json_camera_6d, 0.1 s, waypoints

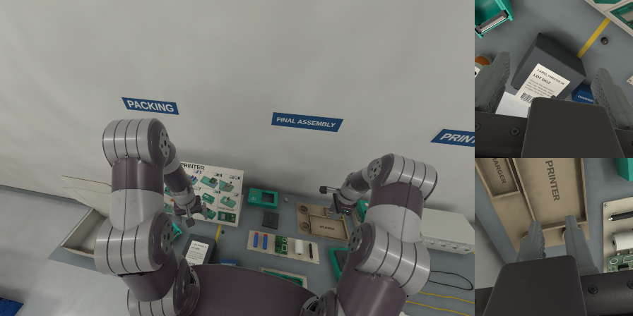R 432 248 782, 0 72 70, -22 68 -70, 26. L -184 246 721, 0 71 71, 99 -12 12, 94. Base. Camera 867, 0 -71 -71
{"right": {"position": [0.432, 0.248, 0.782], "rotation": [0.976, 0.153, -0.156, -0.218, 0.682, -0.698], "gripper": 0.026}, "left": {"position": [-0.184, 0.246, 0.721], "rotation": [-0.169, -0.698, 0.695, 0.986, -0.120, 0.119], "gripper": 0.094}, "base": [0.000, 0.000, 0.000]}

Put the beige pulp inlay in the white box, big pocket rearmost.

{"right": {"position": [0.431, 0.246, 0.803], "rotation": [0.967, 0.180, -0.180, -0.255, 0.684, -0.684], "gripper": 0.026}, "left": {"position": [-0.183, 0.246, 0.721], "rotation": [-0.169, -0.698, 0.696, 0.986, -0.120, 0.118], "gripper": 0.094}, "base": [0.000, 0.000, 0.000]}
